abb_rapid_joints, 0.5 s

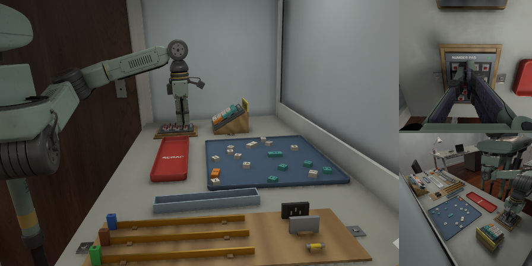R joints -98 104 77 91 76 102 7, 560 406 42, 1 1 -100, -5 -100 -1, 3. Torso joints 505. Base. Camera 561 -579 288, 5 96 -29, 100 -7 -6
MoveAbsJ [-97.8,104.1,76.7,91.0,76.0,102.2,6.6], vmax, fine, tool0;
g_MoveTo 2.8;
Set_torso [504.7];
Set_base [0.0,0.0,0.0];

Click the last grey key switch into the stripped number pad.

MoveAbsJ [-97.6,104.4,76.6,90.4,75.4,102.9,7.3], vmax, fine, tool0;
g_MoveTo 0.0;
Set_torso [503.2];
Set_base [-0.2,0.0,0.0];
